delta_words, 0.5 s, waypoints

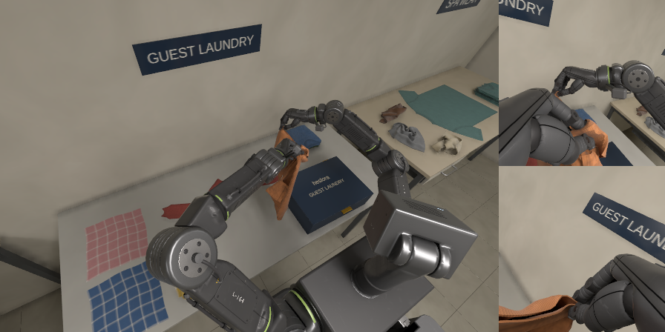R 164 603 705, -47 88 2, -79 -43 44, 0, tips 14 37 104, 19 45 106, 3 37 105, -11 38 102, -24 40 91. L 193 528 500, 83 53 19, 23 0 -97, 0, tips 15 -40 103, 20 -49 107, 2 -41 105, -10 -38 103, -23 -40 91. Base. Camera 1116, 4 77 64, 100 -5 0

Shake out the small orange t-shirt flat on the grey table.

R right 11 up 22 away 1 tipaway 8 ccw 18 tipleft 2t506540469i496471483m502488492r500500500l500500500 L right 69 down 27 near 16 cw 6 tipright 1t505463471i493534481m503513492r500500500l500500500 B500500500
